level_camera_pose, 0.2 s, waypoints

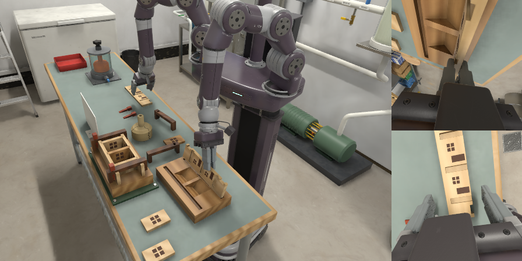R -255 715 1355, -23 90 37, 83 -1 55, 86. L 71 679 746, 6 90 -44, 80 23 56, 11. Base. Camera 782, 2 58 81, 100 -3 0
R436679589477590537583499555086 L518670437506590456580523556011 B500500500

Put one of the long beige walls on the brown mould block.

L518670437509591458581518556000
